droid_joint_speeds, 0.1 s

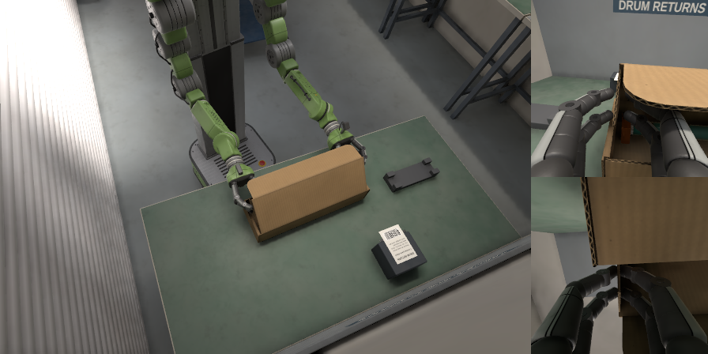R joints 0 -23 28 89 -45 -15 -35, 618 -245 979, 98 -18 -7, 18 98 3, 0, tips 19 -8 146, 18 6 146, -18 5 147, -18 -8 147. L joints -4 -20 44 66 33 -6 62, 678 148 977, 99 -11 -8, -11 -99 3, 14, tips 18 15 147, 18 -16 146, -18 -17 147, -18 15 147. Torso joints 744. Base. Camera 965 -473 1936, -38 29 -88, 55 84 4

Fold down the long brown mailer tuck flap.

[0.00, -0.01, 0.00, 0.01, 0.00, 0.00, 0.00, 1.00, 0.000, 0.000, 0.000, 0.000, 0.000, 0.000, 0.000, 0.000, 0.000, 0.000, 0.000, 0.000, 0.05, -0.41, -0.04, 0.52, 0.14, -0.09, -0.09, 0.78, 0.000, 0.055, 0.000, 0.000, -0.051, 0.000, 0.000, -0.049, 0.001, 0.000, 0.049, 0.000, 0.000, 0.000, 0.000, 0.00]
